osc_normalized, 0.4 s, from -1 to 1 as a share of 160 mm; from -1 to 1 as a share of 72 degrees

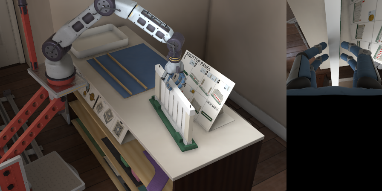R 599 -544 251, 0 0 -100, 95 -32 0, 36, tips 19 -26 146, 18 25 146, -18 25 146, -18 -25 145. Base. Camera -585 -1760 1404, 51 63 -58, 78 -63 0

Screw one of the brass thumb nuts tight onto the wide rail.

[0.149, 0.348, 0.223, 0.006, 0.022, 0.080, 0.37, 0.000, 0.000, 0.000, 0.000, 0.000, 0.000, 0.000, 0.000, 0.000, 0.000, 0.000, 0.000, 0.000, 0.000, 0.000]
